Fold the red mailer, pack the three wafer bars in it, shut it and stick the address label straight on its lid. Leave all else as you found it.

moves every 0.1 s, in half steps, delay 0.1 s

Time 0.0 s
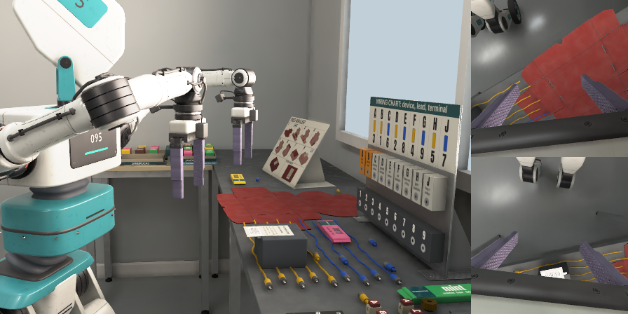C509 R470565529500600500528500596128e442508460 L505563627500600500528500596128e437501659

hold
E510498
E535494
E568488
E596482
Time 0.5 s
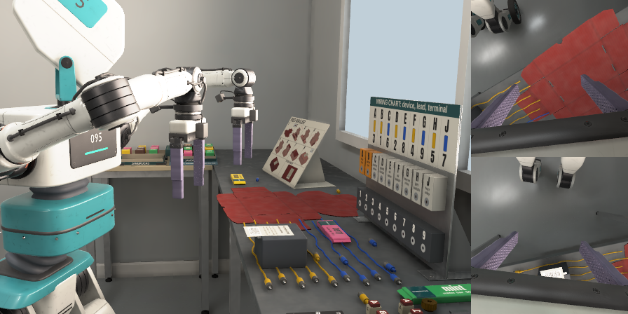C509 R470565529500600500528500596128e442508460 L505563627500600500527500596128e437501659

E609480
E601481
E574487
hold
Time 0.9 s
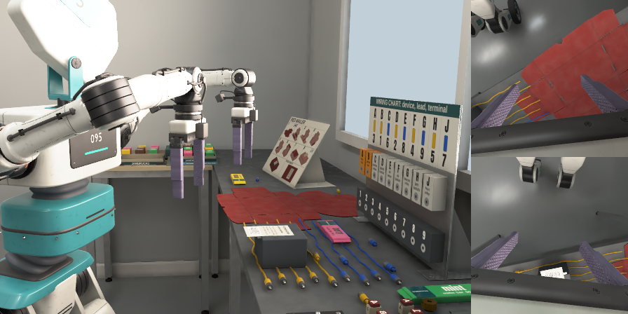C509 R470565529500600500528500596128e442508460 L505563627500600500527500596128e437501659

hold
hold
hold
hold
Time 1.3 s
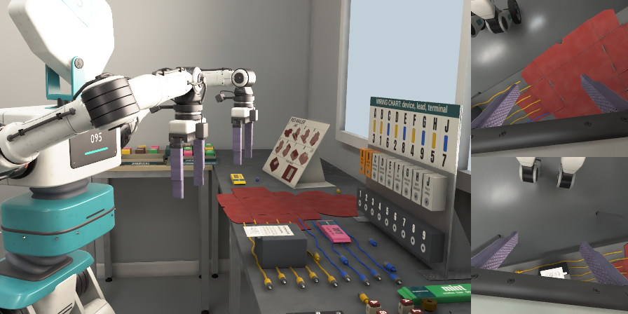C509 R470565529500600500528500596128e442508460 L505563627500600500527500596128e437501659

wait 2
B500500502
B500500507
B500500514
B500500522
B500500530
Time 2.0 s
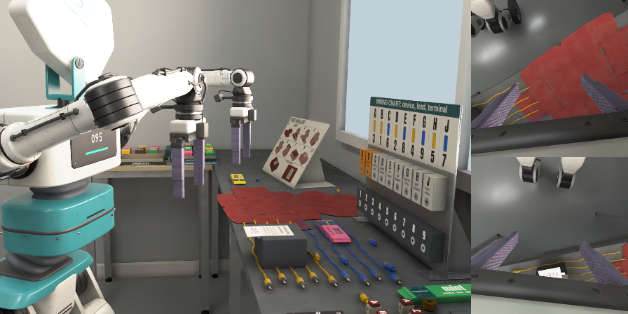C509 R470565531500600500525500597128e444508461 L503563630500600500525500597128e434501660

L499500503 B500500537
B500500543
R499500503 L498500501 B500500550
B500500556
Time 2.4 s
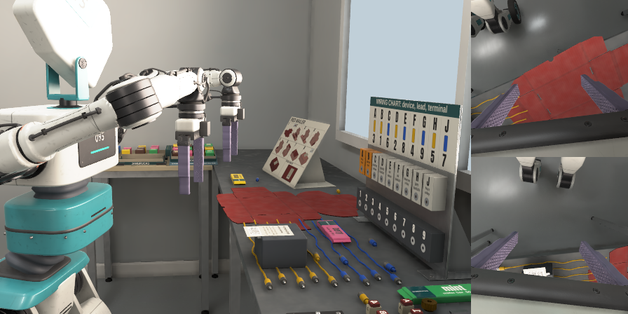C509 R471565541500600500515500599128e452508469 L493563643500600500515500599128e421501665

B500500561
B500500566
L498500501 B500500570
B500500574
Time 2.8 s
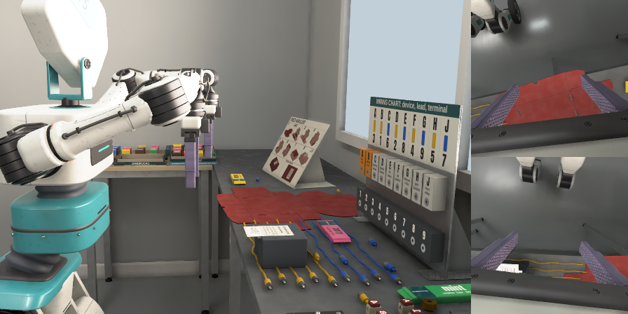C509 R469565558500600500496500600128e464508484 L472563663500600500496500600128e398501671

B500500577
B500500580
B500500582
B500500583
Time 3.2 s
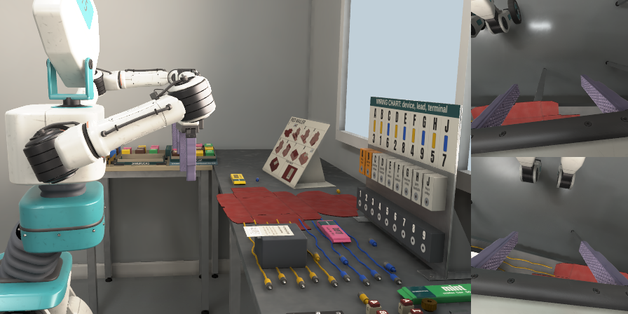C509 R463565579500600500473500596128e475508506 L441563682500600500473500596128e367502673

B500500583
B500500582
B500500581
B500500579
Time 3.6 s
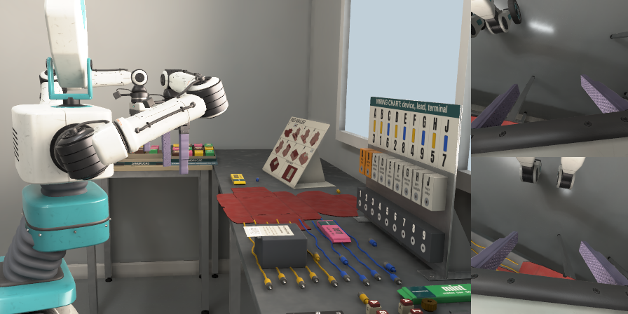C509 R451565600500600500450500586128e482508532 L404563693500600500450500586128e334502666

B500500577
B500500574
B500500570
B500500565
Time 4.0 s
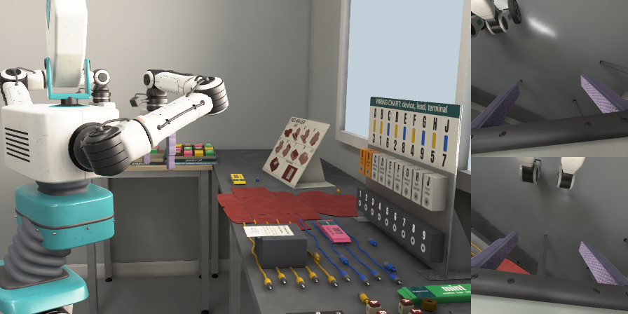C509 R435565615500600500431500572128e481508556 L368563695500600500431500572128e306502652

B500500560
B500500555
B500500549
L502500501 B500500542
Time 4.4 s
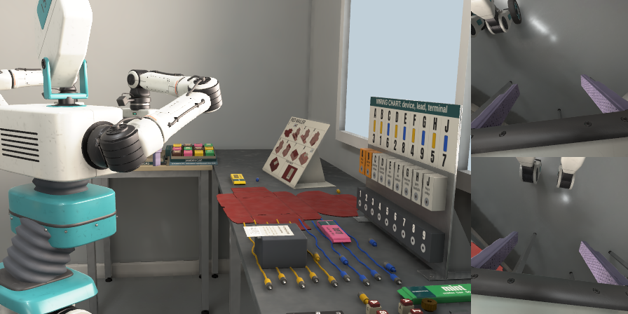C509 R421565625500600500419500558128e477508576 L339563691500600500418500558128e287502637

B500500536
B500500529
B500500521
R503500500 B500500513
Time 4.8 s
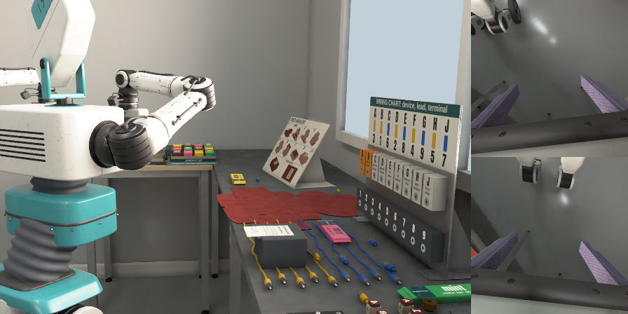C509 R411565629500600500412500548128e472508587 L323563686500600500412500548128e277501626

L503500500 B500500506
B505500501
B514500500
B526500500
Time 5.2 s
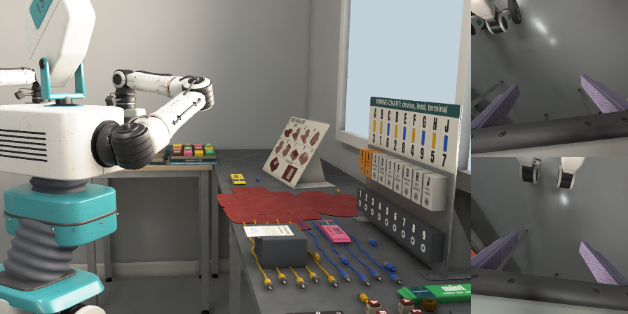C509 R409565630500600500411500546128e472508589 L320563685500600500411500546128e276501624

B537500500
B547500500
B554500500
B560500500
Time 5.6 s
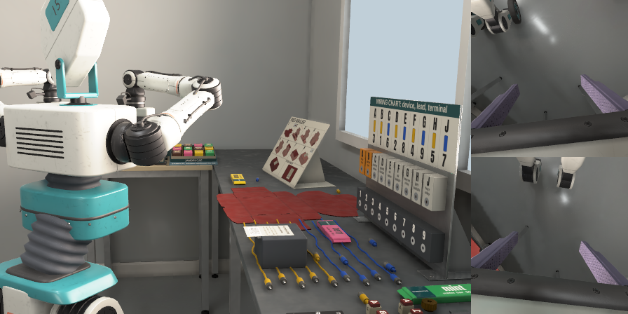C509 R416565644500600500411500546128e479508603 L327563698500600500411500546128e283501638

B563500499
B565500499
B564500500
B560500500
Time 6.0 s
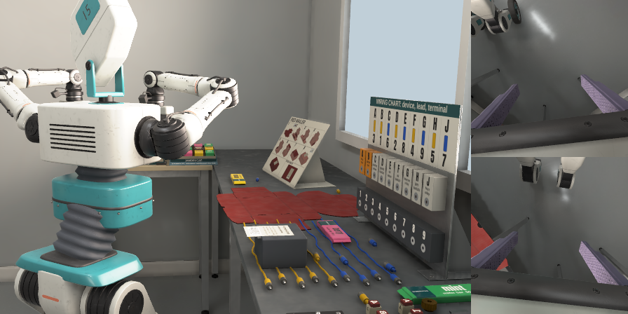C509 R429565668500600500411500546128e491508627 L340563723500600500411500546128e295501662

B554500500
B547500500
B538500500
B527500499
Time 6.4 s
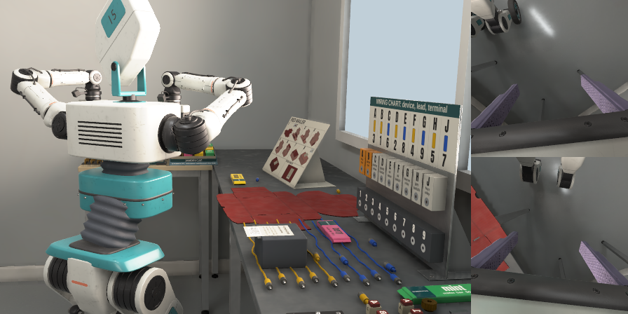C509 R441565690500600500411500546128e503508649 L351564744500600500411500546128e307501684

B516500500
B506500499
B500500492
B499500481
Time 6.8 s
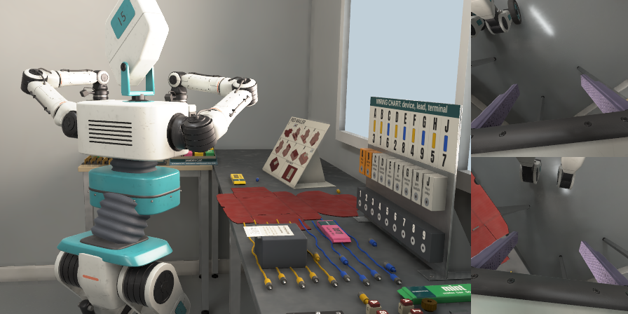C509 R445565697500600500411500546128e507508656 L355564752500600500411500546128e311501691

L503500500 B500500469
B500500457
R503500500 L503500503 B500500447
B501500439
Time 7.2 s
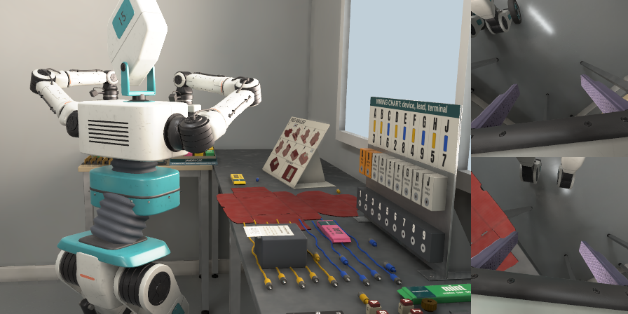C509 R452565694500600500416500554128e510508647 L368564756500600500416500554128e318501700

L503498500 B501500433
B500500428
B500500424
B500500423
